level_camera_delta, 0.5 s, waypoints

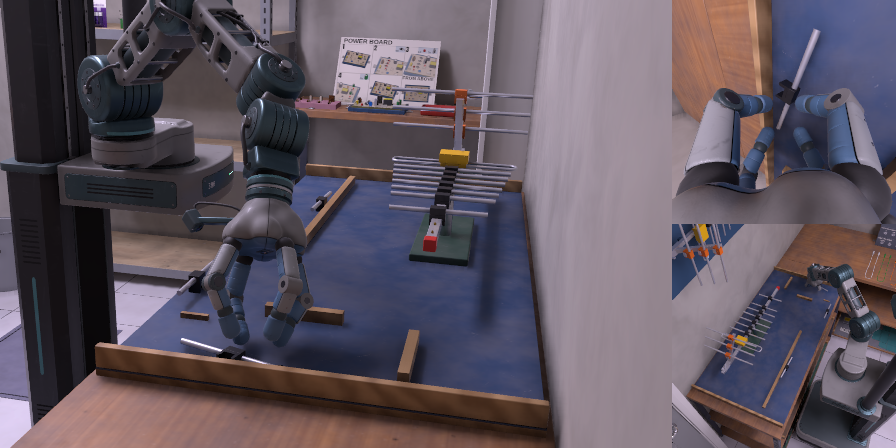R -83 390 831, -4 83 -56, 79 37 49, 47, tips 0 -33 157, 33 0 157, 0 33 158, -33 0 157. Base. Camera 445, 1 29 96, 100 -3 0

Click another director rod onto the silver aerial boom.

R485487501550530487501t500500500i500500500m500500500r499500500 B500500500
